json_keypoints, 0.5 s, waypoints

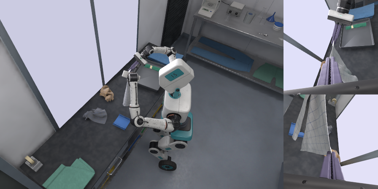R 488 -232 357, 59 45 -67, 79 -47 39, 2. L 461 -53 481, 27 -70 -66, -94 -6 -32, 3. Base. Camera 231 1050 1639, 6 -62 -78, -98 -17 6
{"right": {"points": [416.7, -285.6, 437.0, 478.9, -226.5, 352.4, 496.3, -236.8, 360.8]}, "left": {"points": [428.6, 31.3, 560.0, 450.4, -53.4, 477.0, 471.7, -52.1, 484.3]}, "base": [0.0, 0.0, 0.000]}

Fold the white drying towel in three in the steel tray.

{"right": {"points": [391.4, -301.3, 478.8, 437.1, -246.0, 382.1, 454.9, -250.7, 389.8]}, "left": {"points": [379.9, 32.0, 549.1, 398.9, -48.6, 461.8, 417.3, -50.0, 469.4]}}
